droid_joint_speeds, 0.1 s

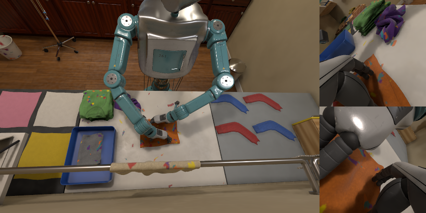R joints 71 17 -78 56 95 -50 -66, 592 -54 18, 19 -1 -98, 4 100 0, 92, tips 15 -7 124, 21 101 126, 4 100 125. L joints 78 13 -97 74 95 -41 -34, 479 -57 19, 0 -1 -100, -6 100 -1, 92, tips 15 7 124, 21 -100 126, 4 -100 125. Torso joints 301. Base. Camera 800 -139 905, -44 9 -89, 4 100 9

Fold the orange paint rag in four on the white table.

[-0.03, -0.03, 0.02, -0.08, 0.02, 0.00, -0.08, 0.04, 0.000, 0.000, 0.000, 0.000, 0.000, 0.000, 0.000, 0.000, 0.000, -0.04, -0.02, 0.01, -0.06, 0.01, 0.00, -0.06, 0.05, 0.000, 0.000, 0.000, 0.000, 0.000, 0.000, 0.000, 0.000, 0.000, 0.000, 0.000, 0.000, 0.00]
